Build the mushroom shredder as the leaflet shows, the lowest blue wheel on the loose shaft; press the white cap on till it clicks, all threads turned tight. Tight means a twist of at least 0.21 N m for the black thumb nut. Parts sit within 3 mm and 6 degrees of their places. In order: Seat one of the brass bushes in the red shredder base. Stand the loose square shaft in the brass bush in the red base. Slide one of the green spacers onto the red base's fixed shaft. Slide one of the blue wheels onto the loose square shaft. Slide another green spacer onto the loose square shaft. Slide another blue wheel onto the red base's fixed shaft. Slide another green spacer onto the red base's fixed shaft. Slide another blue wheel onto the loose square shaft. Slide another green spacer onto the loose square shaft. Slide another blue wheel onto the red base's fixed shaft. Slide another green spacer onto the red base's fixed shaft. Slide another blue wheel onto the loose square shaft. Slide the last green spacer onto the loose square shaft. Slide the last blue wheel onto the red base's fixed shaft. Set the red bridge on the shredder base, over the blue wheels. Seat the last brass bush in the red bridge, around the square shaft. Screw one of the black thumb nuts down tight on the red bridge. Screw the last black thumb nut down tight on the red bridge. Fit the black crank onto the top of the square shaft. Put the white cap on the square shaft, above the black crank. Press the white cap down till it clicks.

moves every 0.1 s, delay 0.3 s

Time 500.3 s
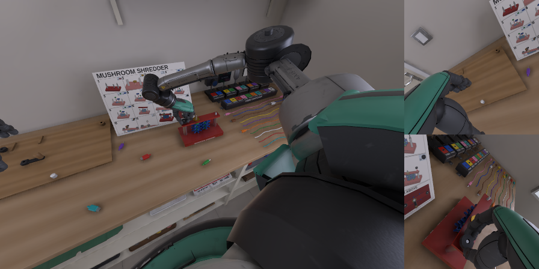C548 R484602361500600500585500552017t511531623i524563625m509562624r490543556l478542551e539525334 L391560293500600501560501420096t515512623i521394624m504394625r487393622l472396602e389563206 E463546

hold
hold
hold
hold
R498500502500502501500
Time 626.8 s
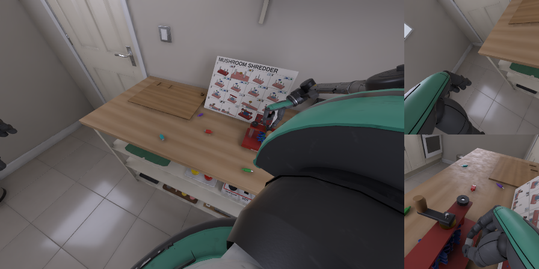C548 R584609361485589456406501533003t515534624i516561626m506544566r490541559l478541554e601532306 L391560293500600501560501420096t515512623i521394624m504394625r487393622l472396602e389562206 E463546

R497469498505499499500
R489470498507497499500
R478475498509495500500
R466485499510493502500
R458494499510490503500e503501494
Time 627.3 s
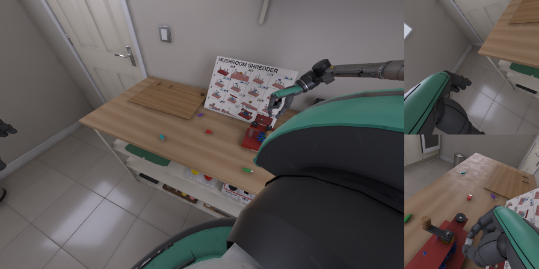C548 R582592361488593465405500532003t515534624i516561626m506544566r490541559l478541554e606520298 L391560293500600501560501420096t515512623i521394624m504394625r487393622l472396602e389562206 E463546

R456499498510489503500t501505498
R455500498510489503500
R455499498510489502500t501506498i500494498
R455499498510489502500
R455499498510489501500
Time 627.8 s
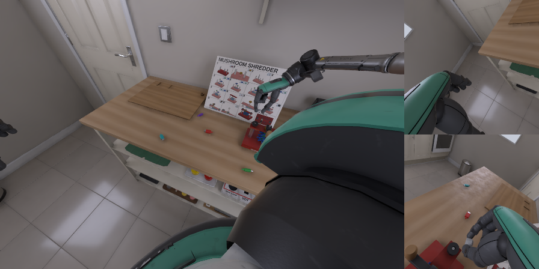C548 R562586361490598482401492515003t516535624i516561626m506544566r490541559l478541554e608516293 L391560293500600501560501420096t515512623i521394624m504394625r487393622l472396602e389562206 E463546

R455499498510489501500t501507498i501493498m500500499r499501499l500500499
R455500498510489501500i501492498l500501499
R455500498511489500500t501509497i501491497m500500498r500501498l500501498
R455500498511489499500t501510497i502490497r500501498
R455499498510489499500t501511496i502489496m500501498
